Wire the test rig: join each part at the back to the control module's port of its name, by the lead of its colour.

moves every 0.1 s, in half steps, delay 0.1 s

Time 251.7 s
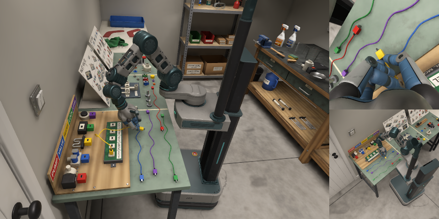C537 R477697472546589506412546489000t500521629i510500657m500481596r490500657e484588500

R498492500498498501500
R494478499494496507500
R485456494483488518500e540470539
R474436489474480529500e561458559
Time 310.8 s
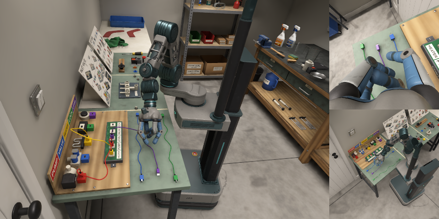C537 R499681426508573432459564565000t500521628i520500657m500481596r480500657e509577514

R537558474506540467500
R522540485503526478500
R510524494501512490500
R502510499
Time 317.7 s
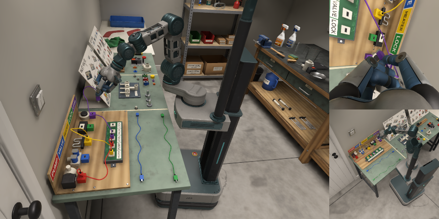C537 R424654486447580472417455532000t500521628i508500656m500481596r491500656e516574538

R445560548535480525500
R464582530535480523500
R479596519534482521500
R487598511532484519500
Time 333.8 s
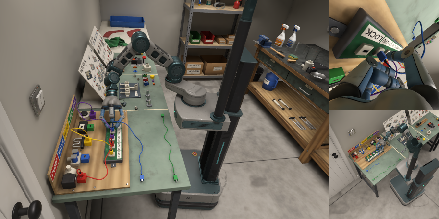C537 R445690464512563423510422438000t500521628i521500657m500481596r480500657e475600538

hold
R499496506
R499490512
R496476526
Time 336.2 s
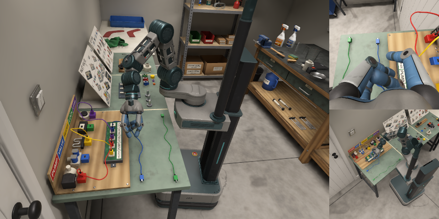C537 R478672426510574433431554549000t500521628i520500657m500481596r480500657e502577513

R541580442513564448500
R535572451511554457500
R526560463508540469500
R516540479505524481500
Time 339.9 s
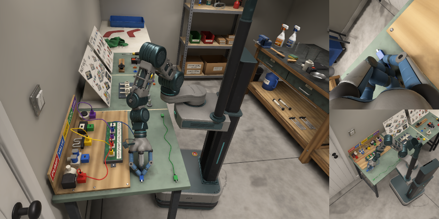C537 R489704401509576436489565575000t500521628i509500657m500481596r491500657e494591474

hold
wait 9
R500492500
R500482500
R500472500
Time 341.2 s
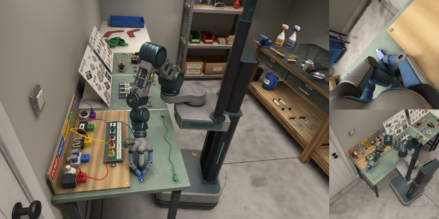C537 R489703401509576436489565576000t500521628i509500657m500481596r491500657e495591474

R500468500
R500476500
hold
hold
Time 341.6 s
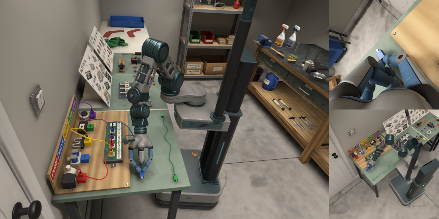C537 R489698401509576436489565575000t500521628i509500657m500481596r491500657e497588477

hold
R498490501500498502500
R495478503499492506500
R489454503496482516500
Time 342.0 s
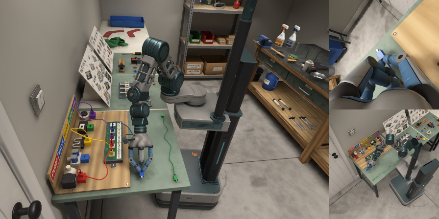C537 R489696401509576436488565575000t500521628i509500657m500481596r491500657e497587478

R480432505493468527500
R471406507490454539500
R462392511490442549500
R458386512488436555500
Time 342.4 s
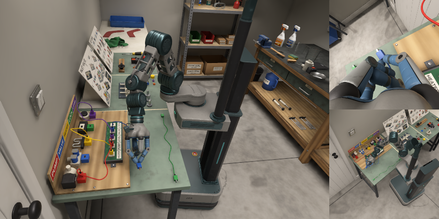C537 R484680403509575434455562564000t500521628i509500657m500481596r491500657e500582487

R456388512486434556500
R447402513485434558500
R432422518485436558500
R412450523485436558500
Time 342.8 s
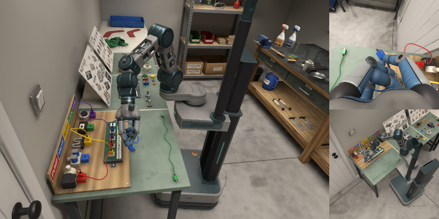C537 R474658405510572432411537526000t500521628i509500657m500481596r491500657e502578500

R396474527485436560500
R385490531484438562500
R381498532484438562500
R381504532484440562500
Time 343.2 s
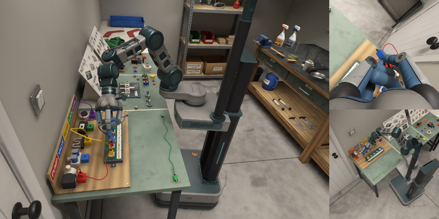C537 R449653412511569429404489474000t500521628i509500657m500481596r491500657e486586503

R385510531484440562500
R403524525484440564500
R421544519484442564500
R445566513484442564500e448574511
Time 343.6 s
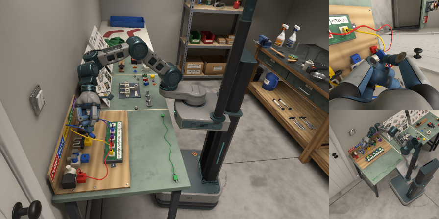C537 R430657417512567426432451445000t500521628i509500657m500481596r491500657e473596504

R465584510483444566500
R478590507484448562500
R484588504486454556500
R489574501489464543500
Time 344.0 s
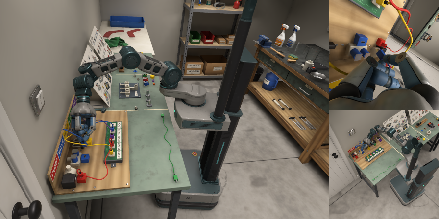C537 R422676419513563424492424436000t500521628i509500657m500481596r491500657e463614506

R491556502492476531500
R496534501496488517500
R500518500
hold
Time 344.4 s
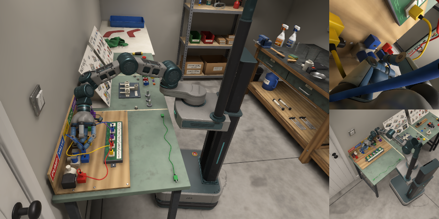C537 R421685419513562423510422439000t500521628i509500657m500481596r491500657e461619506

hold
hold
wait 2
R500504500
R500508500
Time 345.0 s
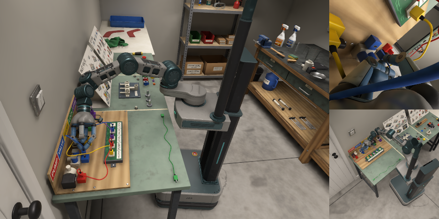C537 R421685419512562423510422439000t500521628i509500657m500481596r491500657e461620506

R500512500
R500514500
R500516500
R500516500
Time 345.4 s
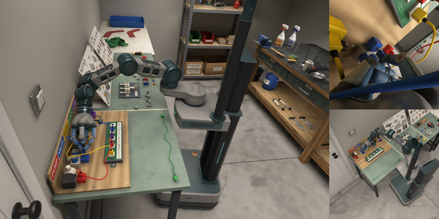C537 R421687419512562423510422439000t500521628i509500657m500481596r491500657e461621506

R500518498
R500522498i494500495r506500496
R499528496500500498500i491500494r508500494
R499530496i490500493r510500493
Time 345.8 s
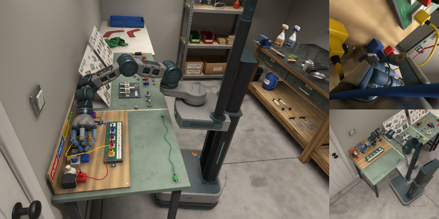C537 R421689419512562422511421439000t500521628i509500657m500481596r491500657e460622506

R501530494500500498500i486500490r512500491
R501526494i482500489r515500490
Ri483500490r518500489
R501522496
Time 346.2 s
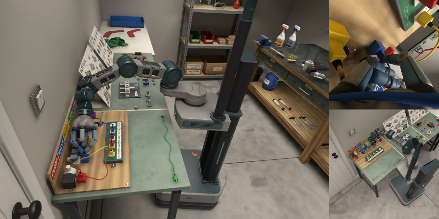C537 R421690418513562423511421439000t500521628i510500655m500481596r491500655e460624505

R500514500
R500506502
R501506504
hold
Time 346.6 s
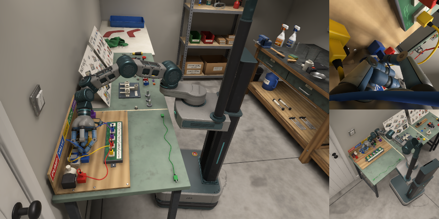C537 R421690418513562423511422439000t500521628i510500656m500481596r491500656e460623505

hold
R500506502i493500498r506500498
Ri505500499r493500499
Ri509500500r491500500
Rr491500500
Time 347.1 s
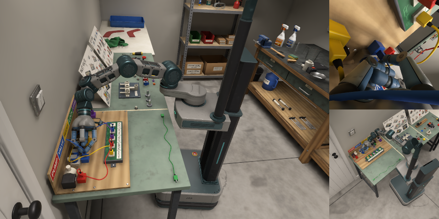C537 R421690419513562423511422439000t500521628i510500655m500481596r490500655e460623505

Ri509500499r491500499
Ri508500500r495500500
Ri504500501r497500501
Ri501500502
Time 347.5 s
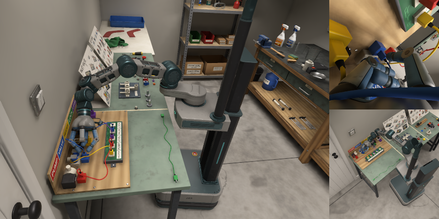C537 R421691419513563423511422438000t500521628i522500655m500481596r480500655e460623505

Rr500500502
Ri498500501r501500502
Rr501500502
Rr501500502
Rr500500502
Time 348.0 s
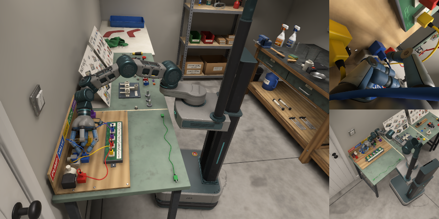C537 R421690419513563423511422438000t500521628i520500657m500481596r481500658e460623505

Rr499500501
Rr498500499
R501500502r497500498
R500496508r493500499
R497484520r497500498
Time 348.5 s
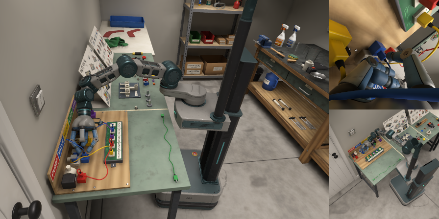C537 R421690419513563423511422438000t500521628i520500657m500481596r480500657e460622506

R496468534r501500500
R493442544500506494500r503500500
R493416544502514482500
R496396534508524469500
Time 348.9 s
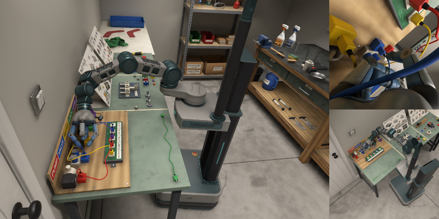C537 R420681426513562423506422438000t500521628i520500657m500481596r479500657e461615512

R501382519511534455500
R519386507514544444500
R542406496516550438500
R574440486516554436500
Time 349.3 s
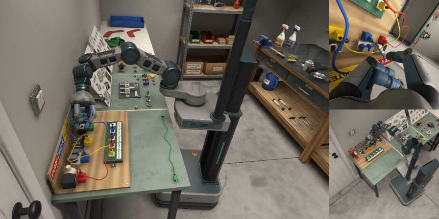C537 R420661430513564424470430436000t500521628i520500657m500481596r480500657e464606513

R604474481516554436500
R627498480518556437500
R635510479518556437500
R640518478518556438500
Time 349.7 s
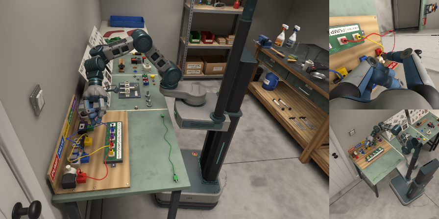C537 R444654426513567427416468455000t500521628i520500657m500481596r480500657e486585513

R642520478518556438500e587456506
R641518480520558439500
R641518480520560439500
R638524477520560439500
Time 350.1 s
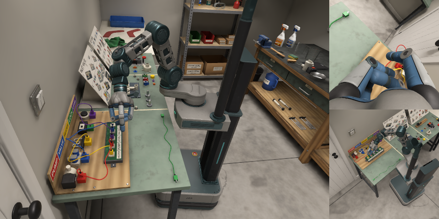C537 R470657422514570430401508489000t500521628i520500657m500481596r480500657e500578513

R633534478519560441500
R624550482519560441500
R614568481519562443500
R603584483518562445500e508504452
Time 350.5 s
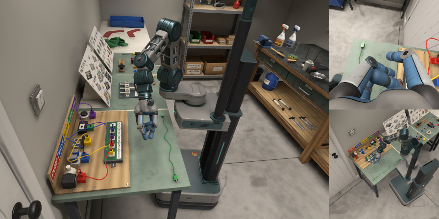C537 R498664418514573434418547534000t500521628i520500657m500481596r480500657e513574512

R597594485518562447500e497514437
R583592490516556453500e502520428
R566582490512546462500e508526428
R548562491509532473500e509526440
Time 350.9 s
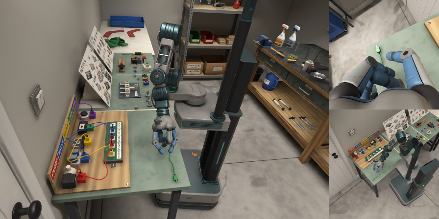C537 R518683415515576437462563568000t500521628i520500657m500481596r480500657e514576499

R525538498504518484500e505518464
R510520501501508494500e503510486
R504508501500502498500e500508492
hold
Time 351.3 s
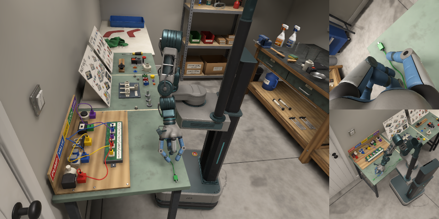C537 R525693414515577438482564575000t500521628i520500657m500481596r480500657e515580490

hold
R500500500
R500500498
R502504492
R504512484
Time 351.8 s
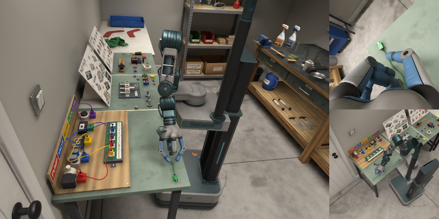C537 R525693414515577438482564575000t500521628i520500657m500481596r480500657e515580490

R507522473
R511530464500498500500
R511534464
R508532467
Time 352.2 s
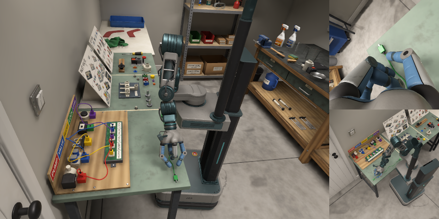C537 R526697409515577438482564575000t500521628i520500657m500481596r480500657e516583482

R505526479
R503520486500500500500
R501514494
R500508498
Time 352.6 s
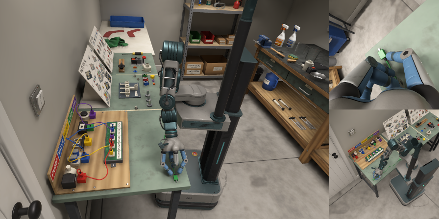C537 R528703403516577438482564575000t500521628i520500657m500481596r480500657e516588474

hold
R500500500
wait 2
Ri490500499r510500499
hold
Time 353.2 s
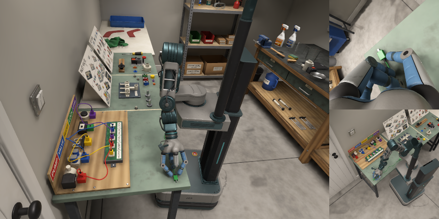C537 R528704403516577438482564575000t500521628i520500657m500481596r480500657e516589473

Ri489500498r511500499
Ri491500498r509500498
Ri494500498
Rr505500498
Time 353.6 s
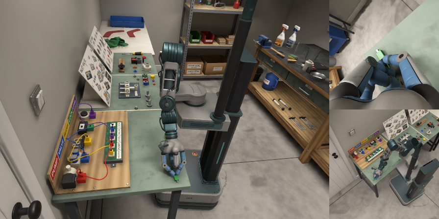C537 R528704403516577438482564575000t500521628i509500656m500481596r490500656e516588473

Ri493500497r508500496
Ri490500495r512500494
Ri487500493r515500492
Ri484500491r518500490
Ri481500489r519500488
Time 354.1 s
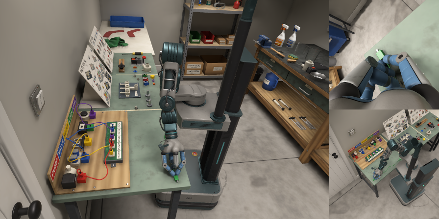C537 R528704403516577438482564575000t500521628i509500657m500481596r491500657e516588473

Ri481500487
hold
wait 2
R500492500
R500482500
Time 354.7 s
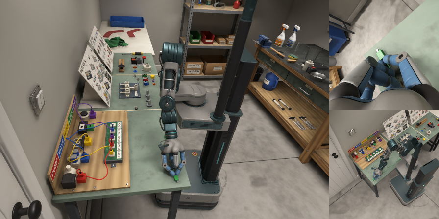C537 R528704403516577438482564575000t500521628i509500657m500481596r491500657e516588474

R500472500
R500468500
R500478500
R500490500
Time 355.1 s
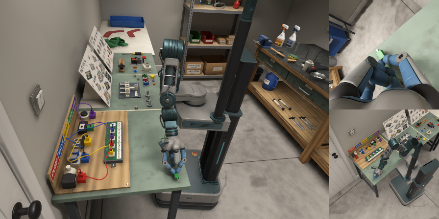C537 R528698403515577438482564575000t500521628i509500656m500481596r491500657e517585478

hold
hold
R498490501500498502500
R495478505499492506500
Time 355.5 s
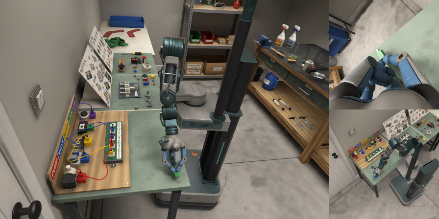C537 R528698403516577438482564575000t500521628i509500656m500481596r491500657e517585478

R486454513496482516500
R476432523491470527500
R463410534486456538500
R452402544484444547500
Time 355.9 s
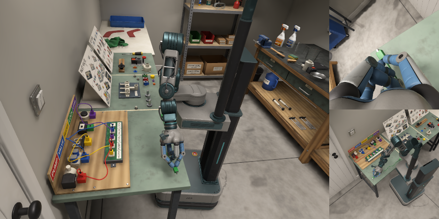C537 R525689405515576437465563569000t500521628i509500656m500481596r491500657e516580488

R441412553484438554500
R430432563484438556500
R415458574483438558500
R405480583483438558500
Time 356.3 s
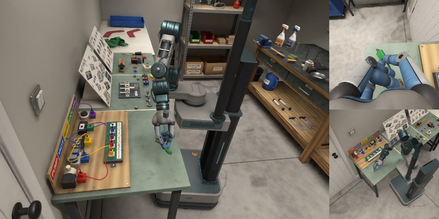C537 R511670418513574434417544533000t500521628i509500656m500481596r491500657e514575516

R399494588483438558500
R397500589483438560500
R397502589482438562500
R399502590484440562500
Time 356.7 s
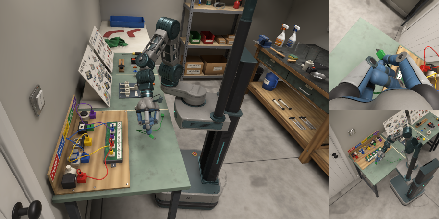C537 R493668434513571431401511493000t500521628i509500656m500481596r491500657e510575525

R399502590484442562500
R399502590484442562500
R397502589486442563500
R399502588486442564500
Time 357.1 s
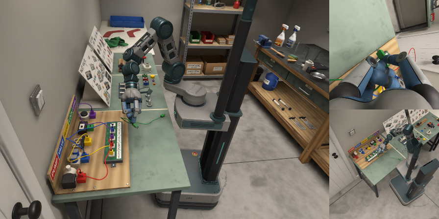C537 R471668453511568428418465455000t500521628i509500656m500481596r491500657e501579534

R405510583486444564500
R414522577486446564500
R431542561486450563500
R447556544488454557500e453558531
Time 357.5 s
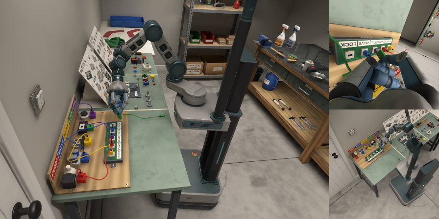C537 R449671472510565425473429435000t500521628i509500656m500481596r491500657e487589545

R468558527491464543500
R483550516494476532500
R493534504498488518500
R498518501
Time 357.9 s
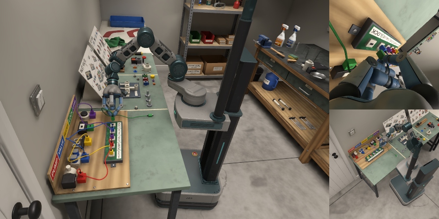C537 R443682478510563423509422438000t500521628i509500656m500481596r491500657e480598548

hold
R500502500
hold
hold
hold
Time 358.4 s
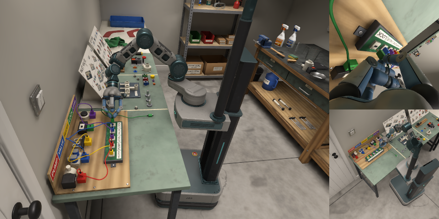C537 R443684478510563423511423438000t500521628i509500656m500481596r491500657e480599548

R500504500
R500508500
R500512500498500501500
R502514499
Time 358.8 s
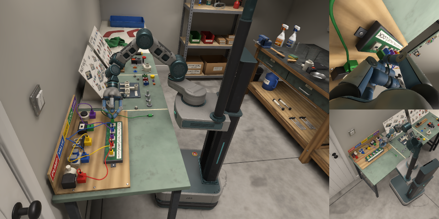C537 R443685477510563423511423438000t500521628i509500656m500481596r491500657e480599548

R502516499
R500516498
R499518498
R499522496i494500497r506500496
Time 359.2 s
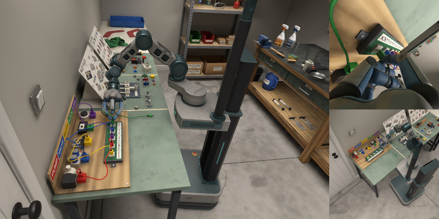C537 R443687477509562422511422439000t500521628i509500656m500481596r491500657e479601548

R500524494i491500495r509500493
R500526494i488500494r511500492
R500524494i485500492r515500490
R500524494502502499500i486500493r518500489
